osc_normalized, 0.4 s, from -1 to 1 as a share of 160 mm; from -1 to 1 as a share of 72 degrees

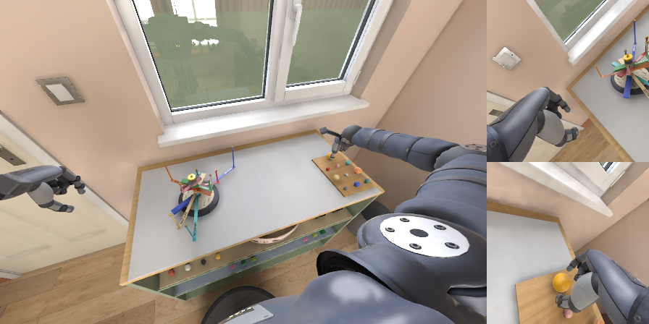R 472 -707 61, 1 -2 -100, 59 -80 2, 33, tips 15 13 124, 15 80 125, 6 43 74, -10 40 66, -22 39 60. L 501 252 270, 2 -1 -100, -94 33 -2, 20, tips 15 -22 125, 15 -72 126, 6 -43 74, -10 -40 66, -21 -39 60. Base. Head -26 46. Camera 123 -35 624, 63 -30 -72, -43 -90 0

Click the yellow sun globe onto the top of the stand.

[0.004, 0.000, -0.058, 0.000, 0.000, 0.000, 0.30, 0.000, 0.000, 0.000, 0.000, 0.000, 0.000, 0.000, 0.000, 0.000, 0.000, 0.000, 0.000, 0.000, 0.000, 0.000, 0.000, 0.000, 0.000, 0.000, 0.000, 0.000, 0.58, 0.000, 0.000, 0.000, 0.000, 0.000, 0.000, 0.000, 0.000, 0.000, 0.000, 0.000, 0.000, 0.000, 0.000, 0.000, 0.000, 0.000, 0.000, 0.000, 0.000]
